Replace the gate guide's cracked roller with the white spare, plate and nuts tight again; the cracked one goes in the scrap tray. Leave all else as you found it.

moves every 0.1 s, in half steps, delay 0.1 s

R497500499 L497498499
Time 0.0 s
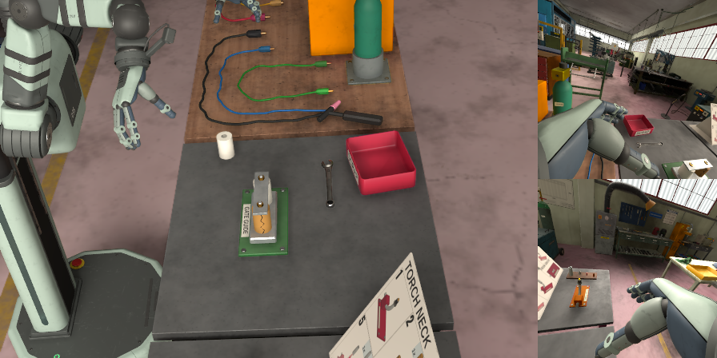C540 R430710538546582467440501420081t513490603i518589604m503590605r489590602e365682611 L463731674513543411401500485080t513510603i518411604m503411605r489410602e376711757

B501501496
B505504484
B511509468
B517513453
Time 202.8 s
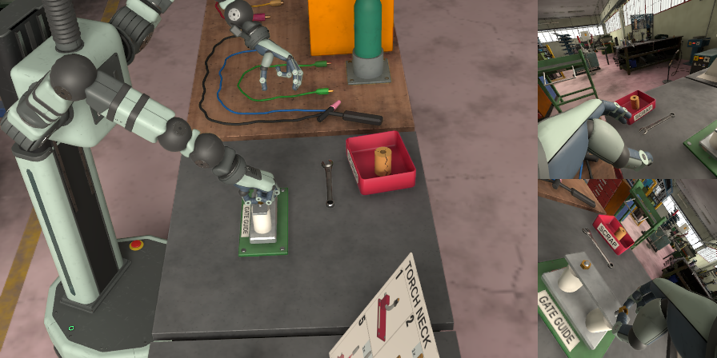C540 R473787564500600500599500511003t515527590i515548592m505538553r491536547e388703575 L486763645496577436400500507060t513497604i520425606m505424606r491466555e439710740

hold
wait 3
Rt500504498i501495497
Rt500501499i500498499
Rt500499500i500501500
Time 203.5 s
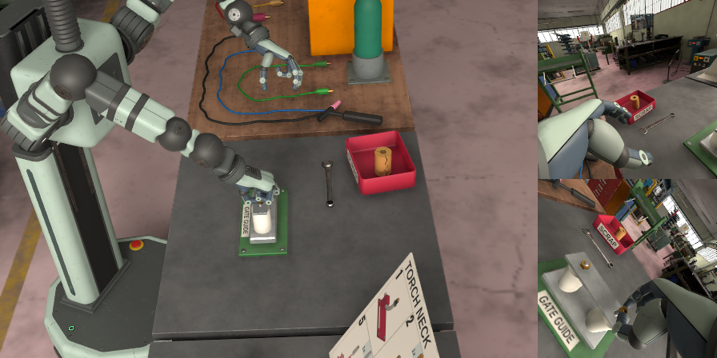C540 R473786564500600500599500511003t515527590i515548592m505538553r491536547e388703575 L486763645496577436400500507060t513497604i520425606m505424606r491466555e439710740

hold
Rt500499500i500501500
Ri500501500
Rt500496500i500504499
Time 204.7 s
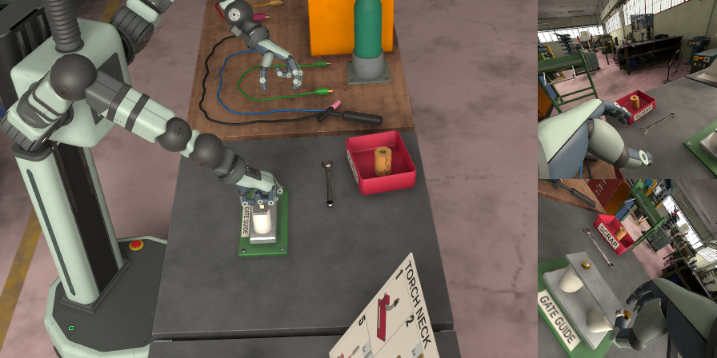C540 R473787564500600500599500511014t514521590i514558592m505536562r491534555e388703575 L486763645496577436400500507060t513497604i520425606m505424606r491466555e439710740

R497502499
hold
hold
hold
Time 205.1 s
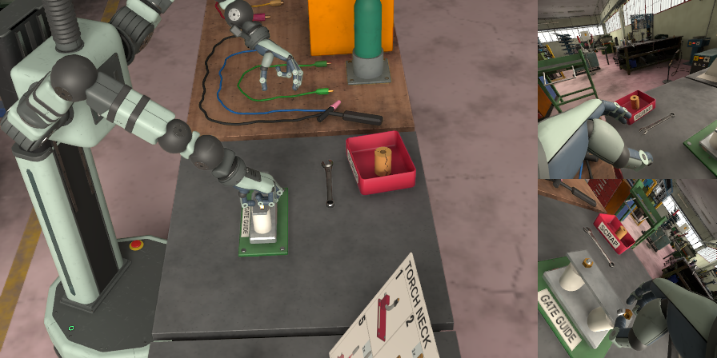C540 R473788564500600500599500511014t514521590i514558592m505536562r491534555e388703575 L486763645496577436400500507060t513497604i520425606m505424606r491466555e439710740

Rt500504500i500496500
Rt500505500i500495500
hold
Ri501495500
Ri500495500
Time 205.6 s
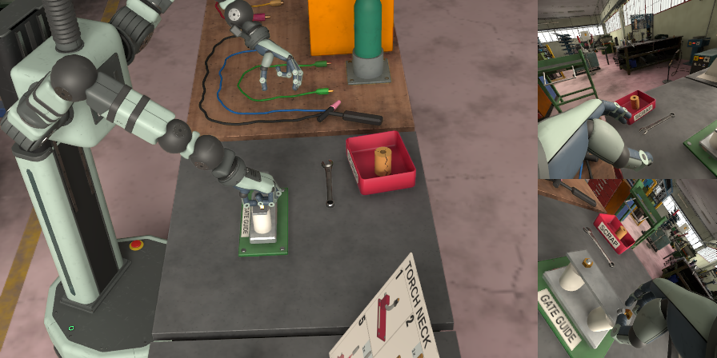C540 R473788564500600500599500511007t514525590i515553592m505536562r491534555e388703575 L486763645496577436400500507060t513497604i520425606m505424606r491466555e439710740

Rt500501500i500495500
Rt500502500i500495500
Rt501503500i501495500
Ri501495500
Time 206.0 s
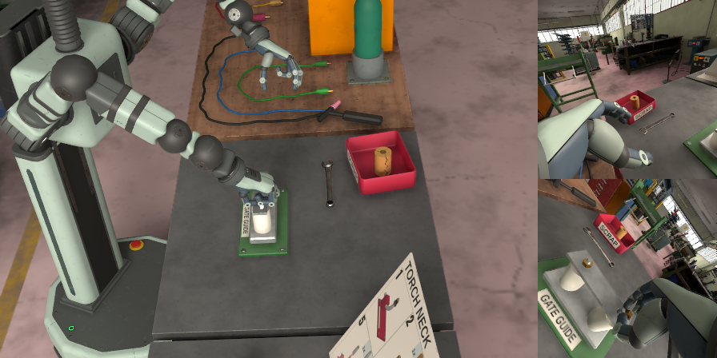C540 R473788564500600500599500511002t514527590i515547592m505536562r491534555e388703575 L486763645496577436400500507060t513497604i520425606m505424606r491466555e439710740

Rt500504500i501495499
Rt500499500i500498499
Rt500501499i500498498
R497500502t501504497i501496497m500500498r500500498
Rt501506497i501494497m500500497
Ri501495497r500500497
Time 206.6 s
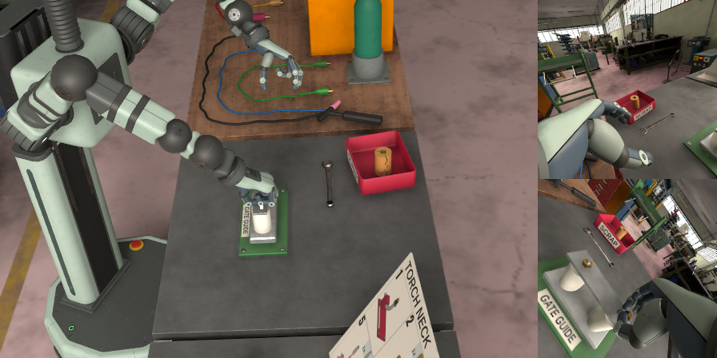C540 R473788564500600500599500511000t515529590i516545591m505536561r491534555e388703575 L486763645496577436400500507060t513497604i520425606m505424606r491466555e439710740

Rt501506498i501494497m500500497
Rm500500497r500500498
Rr500500498
Rm500500498r500500498
